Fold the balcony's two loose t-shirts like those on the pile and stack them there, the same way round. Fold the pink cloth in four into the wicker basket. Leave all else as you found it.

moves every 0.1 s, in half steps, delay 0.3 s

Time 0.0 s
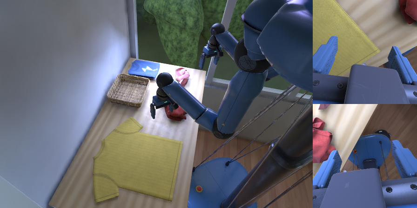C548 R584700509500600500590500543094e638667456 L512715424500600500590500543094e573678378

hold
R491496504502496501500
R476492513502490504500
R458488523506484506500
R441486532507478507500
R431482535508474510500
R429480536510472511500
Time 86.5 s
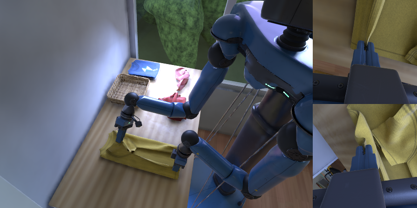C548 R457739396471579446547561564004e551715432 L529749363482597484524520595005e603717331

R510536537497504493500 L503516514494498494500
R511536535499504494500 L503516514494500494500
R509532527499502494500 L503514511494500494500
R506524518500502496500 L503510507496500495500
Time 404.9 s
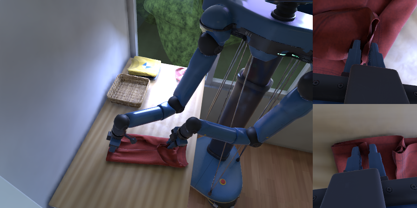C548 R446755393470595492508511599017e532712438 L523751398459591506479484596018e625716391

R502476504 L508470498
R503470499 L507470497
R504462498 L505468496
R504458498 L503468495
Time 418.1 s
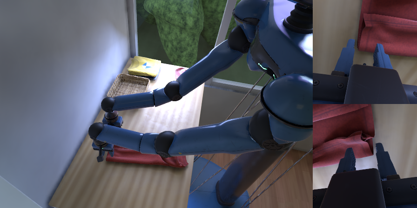C548 R449749413505600493401506516039e524675429 L443749383507600506599494488037e512669354

R503500499
hold
hold
hold
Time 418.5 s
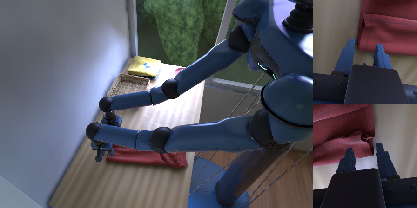C548 R449749413507599493402508516039e522673428 L443749383509599506599492488037e510666354

R500504500 L500504500e500506500
R502516501e499518502 L500518500e500518500
R502530501e499530502 L500530500e500532500
R500534500e499534502 L500532500e503536499
R498524499e499526502 L500524500e503528499
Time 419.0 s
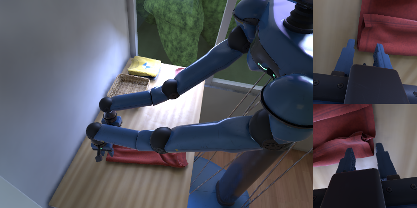C548 R449750413507599493402508516039e522674428 L443750383509599506599492488037e510667354

hold
hold
hold
R502500501
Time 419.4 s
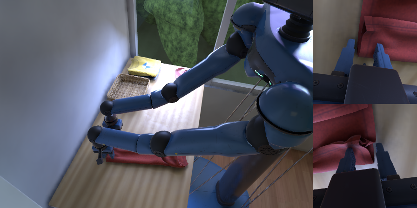C548 R449756413507599493402508516039e522680428 L443756383509599506599492488037e510674354

hold
hold
L500502500
R501502498 L502504501
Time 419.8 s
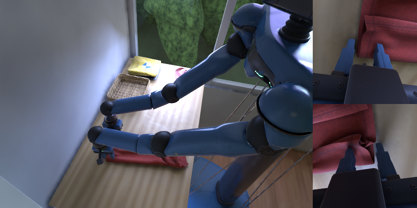C548 R449756413507599493402508516039e522680428 L443756383509599506599492488037e510674354

R503504499 L502504501
R502506501 L502506501
R500506500 L500506500
R498506499 L500506500
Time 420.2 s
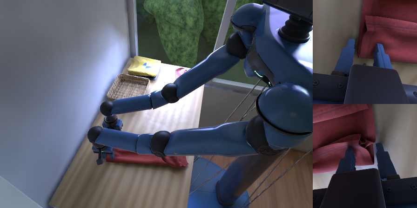C548 R449757413507599493402508516039e522680428 L443757383509599506599492488037e509673355

R501506498500500500494 L502504501500500500496
R504506498 L504506500
R506506499498500499490 L506506499500500500490
R507506500
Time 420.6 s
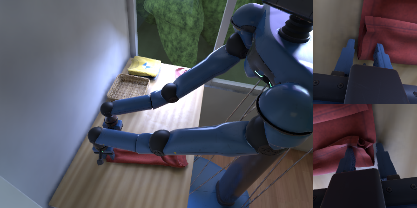C548 R449758413507599493402508516040e522680428 L443758383509599506599492488037e509672355

R508506498500500500490 L506504499500500500490
R506506499500500500490 L506506499
R506506499501500498490 L506508499500500500494
R507506500501500498490 L506508499
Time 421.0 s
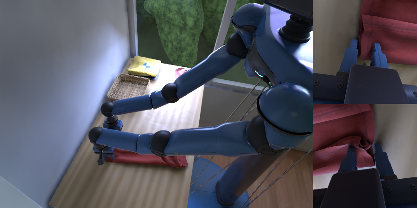C548 R450758413507599492402508516030e522680429 L443758383509599506599492488027e509673355

R506506499500500500490 L506506499500500500495
R504506500500500500490 L506506499
R504506500500500500493 L504508500501500498497
R504508500 L506508499
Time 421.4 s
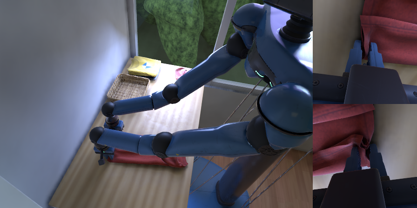C548 R451758413507599492402508516020e523681428 L444758383508599506599493488015e511675354

R504508500 L506506499
R506506499 L506506499
R507506500 L506506499
hold
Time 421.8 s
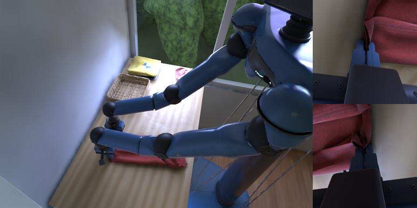C548 R451758413507599492402508516006e525683429 L445758383509599506599492488007e512676354

hold
R503508499
hold
R503506499
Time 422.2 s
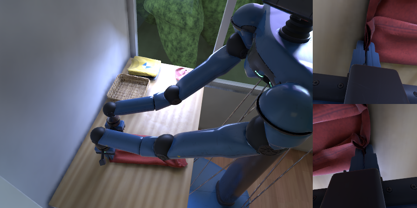C548 R452758412507599492402508516006e525684429 L446758383509599506599492488007e513678354

L503508499
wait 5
R510496499501500503500 L511496497501500503500
R517482499501498506500 L520484498500498507500
R525466497501496510500 L530468497500498512495
R533452497502496515500 L535452496501498514500
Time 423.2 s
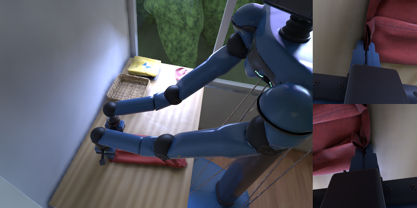C548 R453757412506600492402507516005e527685429 L446757383508599507599493487006e515680353

R536448499502496515495 L538448495502498515500
R534448498502496515500 L540448496502498515500
R533450497502496515500 L538450495501498514500
R530452497501496514500 L535452496501498514500
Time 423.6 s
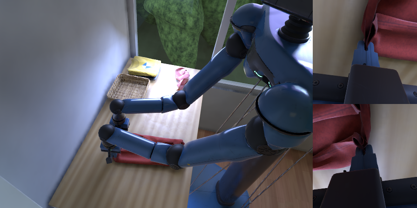C548 R459748412496600494401497513005e540695429 L453748382497600507599504489004e529693349

R525460497500496512500 L528460496502500513500
R518470497502498508500 L520472498502500508500
R510484499 L512484500
L504496500499500502500
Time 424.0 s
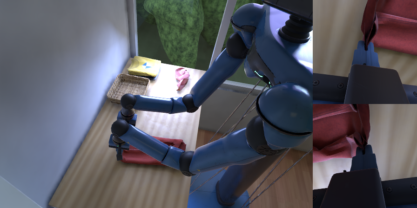C548 R465738411485599494402486510003e550700430 L460738381486599508598515490004e540699346

hold
hold
hold
R510488499501500503500 L511488497501500503500
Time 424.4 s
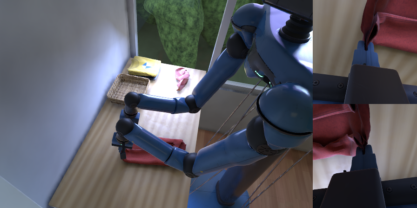C548 R467736411484599495402484510003e551701430 L462736381484598508598516490004e542700346

R523478497501500506500 L523476497
R535468496500500507500 L535466496500498507500
R543462496499498509500 L545462495501498510500
R547464496501498510500 L550464495502500508500
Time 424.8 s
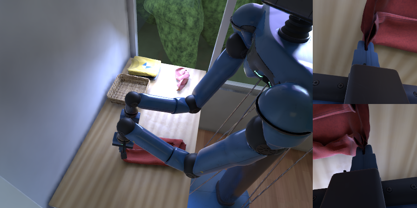C548 R469733411482598495402483510003e553702430 L464734381483598509598518490004e544701346

R550472495501500510500 L550470495500500507500
R550482495500500507500 L553480495500500507500
R550490495501500506500 L553490495500500507500
R554496493 L555498494
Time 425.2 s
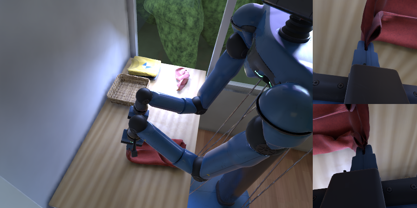C548 R479726410475597495404475509003e563705431 L475726380476597509597524491004e553705343

R558500493 L560500494
R559502496 L561502495
R559504496 L560504494
R557504495 L560504494
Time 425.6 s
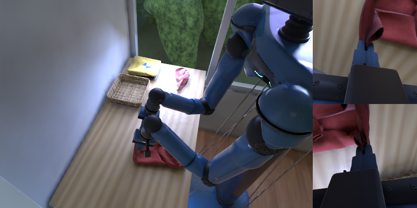C548 R489725409472596496404473509003e570707432 L485725379473596509596528491004e561707340

R555506494 L560506494499500497500
R555512494498500496500 L560512494500500496500
R555520494499500494500 L558520493500500493500
R555526494500500493500 L555526494500500493500
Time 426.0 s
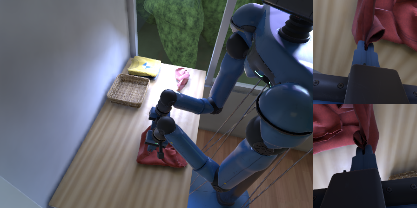C548 R504726408472596496404473509003e584709436 L501726377474596509596527491004e573709334

R553528495500500493500 L555530494500502493500
R551530496498500492500 L555530494500500493500
R551532496498500492500 L554530496500500493500
R550534495499500490500 L554534496499500490500
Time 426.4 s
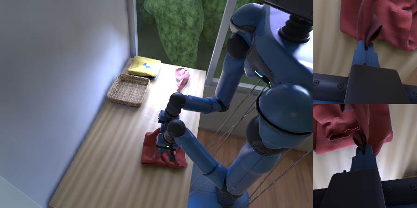C548 R514730407476597495403477510003e591709440 L512730376478597509597523491004e580709329

R547534496499500490500 L550534495499500490500
R537528497500498493500 L540528496500500493500
R525520497 L528520496500500496500
R513510498499500497500 L515512498
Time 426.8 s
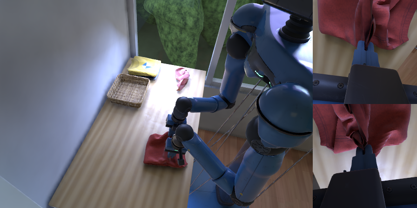C548 R525737406483598495402483510003e600708444 L524737375484598508598516491004e588708322

hold
R500500500
hold
hold
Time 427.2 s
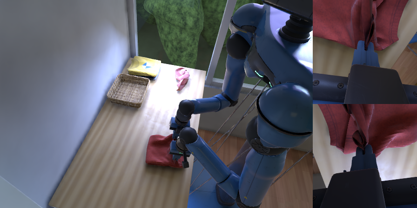C548 R530741405486599494401486509003e604707447 L529741375487599508599514491004e592707317

hold
R506502501 L504502500499500497500
R513508501501500498500 L512506500
R520512498499498497500 L519512500499500497500
R525516497499498497500 L523516497500498496500
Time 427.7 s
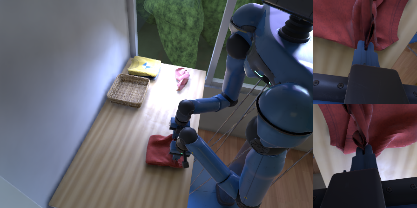C548 R530741405486599494401486509003e604707448 L529741375487599508599514491004e592707317

R527518498500498496500 L524518499500498496500
R526520500499498494500 L524520499499498494500
R522522499499500494500 L522520499499500494500
R520522498500500496500 L520520498500500496500
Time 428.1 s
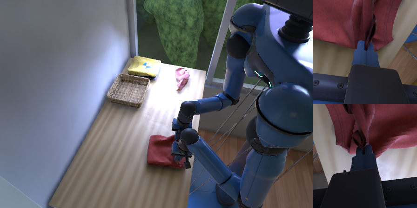C548 R534744405487599494401488509003e607706450 L532744374490599508599511491004e593707315

R517520499500500496500 L515518498500500496500
R513514498499500497500 L513512498
R506508499 L507506500
R503502499
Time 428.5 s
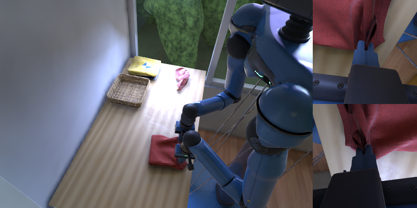C548 R540749405492599494401492508003e609705453 L538749374493599507599507492004e595706312

hold
hold
R500500500500500500510 L500500500500500500510
R500500500500500500507 L500500500500500500506
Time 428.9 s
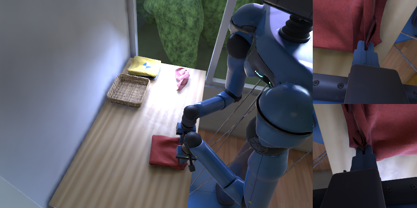C548 R541751404492600494401493508003e610705453 L539750374494600507599506492004e595705311

hold
hold
R500500500500500500510 L500498500500500500510
hold
L500500500
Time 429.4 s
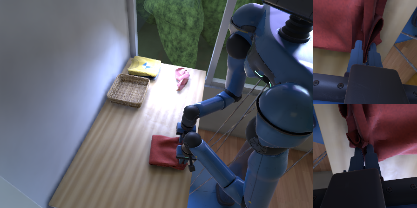C548 R541751404492600494401493508010e610705453 L539750374494600507599506492010e595705311

hold
hold
hold
hold
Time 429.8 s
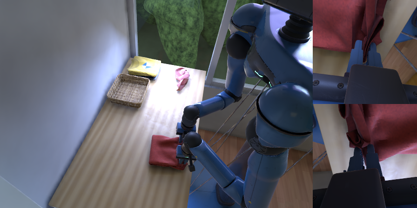C548 R541751404492600494401493508016e610705453 L539750374494600507599506492019e595705311

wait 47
R512498500 L512498500500500500503
R524496499500500500505 L523496497500500500506
R524490499 L524490499501500503500
R517480499500500504508 L520482498500500504507
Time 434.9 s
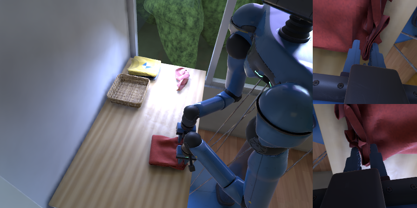C548 R542751404492600494401493508020e610705454 L540750374494600507599506492020e596705311

R510466499499500509500 L510466499500502507500
R503454499501500510503 L501454498501502510500
R498458499500502507500 L498460499501500510500
R496470500500500504500 L494472501501500506504
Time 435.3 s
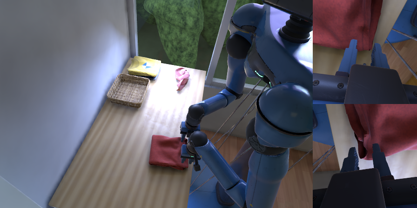C548 R546746404489599494401489508028e612703459 L544745374490599508599510491029e596704306

R489478503 L490480501
R482484503499500497504 L481484500501500498500
R473486502 L472486499499500497500
R465488504499500497500 L463488499499500497504
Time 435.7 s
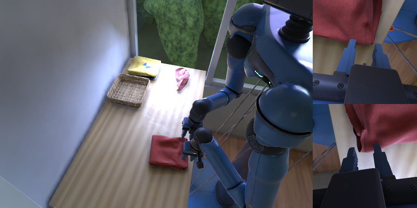C548 R545739404485599494401485508031e611704458 L543738374486599509598515491033e595704306

R457488504 L456492499499500497500
R452490506499500497504 L449492499501500498500
R446494507499500497500 L443494498502500497500
R442496507 L440496498499500497503
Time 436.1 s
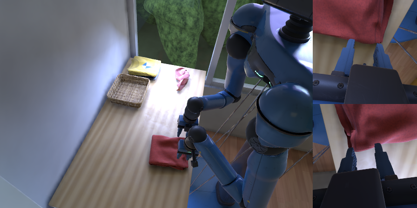C548 R537736405487599493401488509035e607706451 L535736373488599509599513491037e593706314

R450496505499500497500 L449496499499500497500
R462498505 L461498499
R480498502 L479500499
R496498500 L496500500
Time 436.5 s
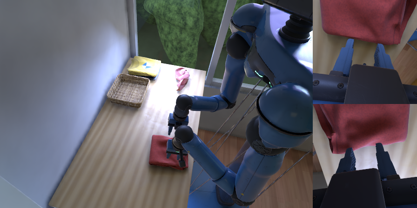C548 R527735406489599492401489509039e601708444 L524735373490599509599510491040e589708322

hold
hold
R487502502 L488500504501500498500
R473504502499502494500 L473502509500500496500
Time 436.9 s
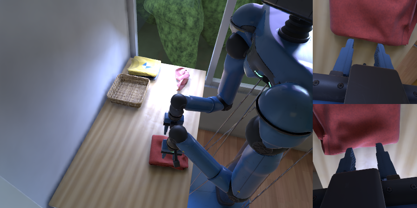C548 R523735407490599492401490509039e596709442 L520735373491599509599510491040e585709325

R462508505498502492500 L462506512500500493500
R453512504498502492503 L454510514501500491500
R455516505499504490500 L454516514500500488500
R459520505497504489500 L458520514500500488503
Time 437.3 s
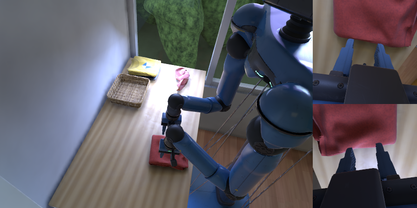C548 R519735407492599491401493509039e593709440 L516735374493599510599508491040e583709327

R464522506496504491500 L465522511501500491500
R468526506499504490500 L470524510502500489500
R475532506498504487500 L474532508498498487500
R479538504497504486500 L478538505499498486500
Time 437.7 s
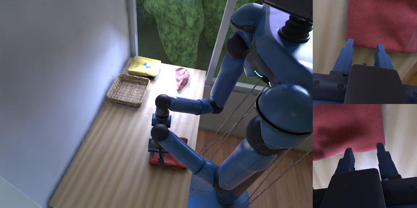C548 R509740408500599489401502512042e581709436 L506740378502599510600499491040e570709335

R483534504497504489500 L485534505500498488500
R491526504500504493500 L490526501498498492500
R497514501500502496500 L497514501
hold
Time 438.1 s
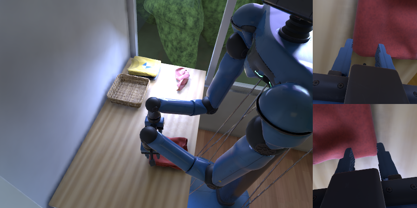C548 R504748409510599488402512515042e574708435 L501748379513599510599488492043e563708338

hold
hold
R500504500 L500506500
R500512500 L498512499
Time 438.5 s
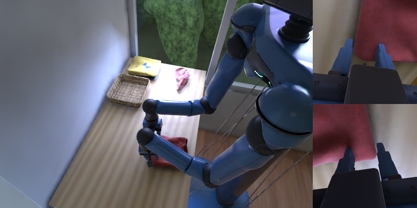C548 R503750410512599488402514516042e573708434 L500750379514599509599487493043e562707339

R502518501 L500518500501500498500
R502520501 L500520500
R500518500 L500518500
R500514500500498500500 L500514500
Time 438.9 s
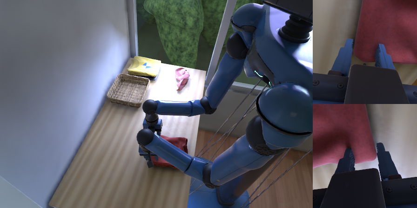C548 R503752410512599488402514516042e573708435 L500752379515598509599486493043e562708338

hold
L500502500
hold
hold
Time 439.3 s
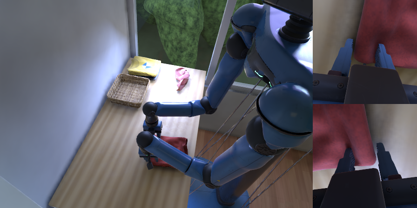C548 R503755410512599488402514515042e574708435 L500755379515598510599486493043e563708338

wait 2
R500502500
L500502500
R500502500
R500502500 L502502501
L502502501
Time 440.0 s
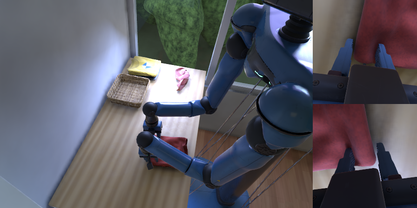C548 R503755410512599488402514515042e574708435 L500755379515598510599486493043e563708338

R503502499 L500502500
L500502500
R500502500500500500494 L500502500500500500493
R500500500 L503500499
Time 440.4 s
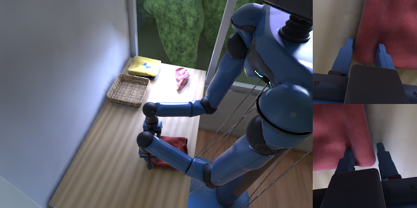C548 R504756410512599488402514515042e574708435 L500756379515598509599486493043e563708338

R503500499500500500488 L504500500500500500487
R506500499 L504500500
R506500499500500500492 L504500500502500501492
R506502499 L504502500
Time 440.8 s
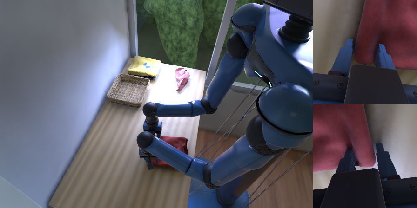C548 R504756410512599488402514515033e574708435 L501756379515598509599486493038e563708338

R506504499500500500494 L504504500500500500494
R506506499 L506504499
R506506499500500500494 L506504499500500500493
L506502499
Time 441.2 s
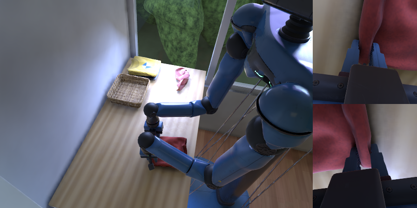C548 R505756409512599488402514515017e575708435 L502756379515598510599486493018e564708338

R506504499500500500493 L506502499500500500495
R506504499500500500493 L504504500
R507504500500500500495 L504504500
R507506500500500500495 L506504499
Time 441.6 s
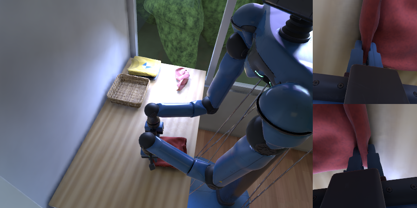C548 R506756409512599488402514515010e576708435 L503756379514598510599486493009e565708337

R507506500 L506504499
hold
R503506499
R501504498
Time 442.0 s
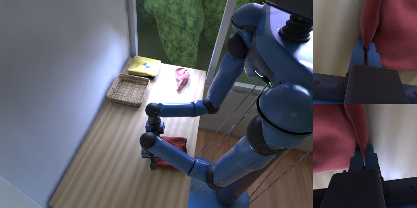C548 R507756409511599488402513516008e577708435 L504756379514598510599486493009e566708337

hold
R500504500
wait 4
R503502499 L503502499
R503494499500498504500 L503492499500500504500
R504484500501496510500 L503480499501500510500
R504468500502494515500 L504464498501502517500
